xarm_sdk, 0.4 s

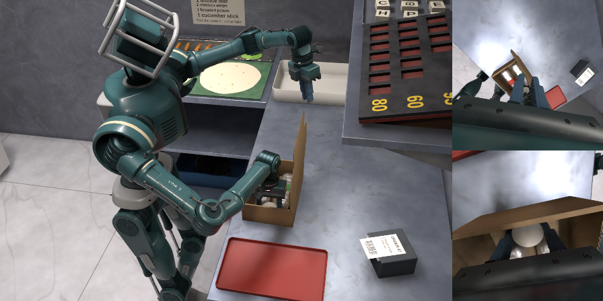R 437 -40 912, 0 -1 -100, -100 1 0, 54. L 530 183 1230, 17 -6 -98, 68 -71 16, 14. Base. Camera 651 -1216 2128, -22 75 -62, 97 24 -6
right.set_servo_cartesian([437.4, -39.6, 912.1, -179.8, -0.6, -90.5])
right.set_gripper_position(420)
left.set_servo_cartesian([530.1, 183.2, 1229.8, 170.6, -4.3, 44.5])
left.set_gripper_position(110)
base.move(0.0, 0.0, 0.0)

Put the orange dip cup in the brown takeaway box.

right.set_servo_cartesian([437.5, -39.7, 911.3, -179.8, -0.6, -90.5])
right.set_gripper_position(513)
left.set_servo_cartesian([530.0, 183.1, 1229.9, 170.6, -4.3, 44.5])
base.move(-0.1, 0.2, 0.0)
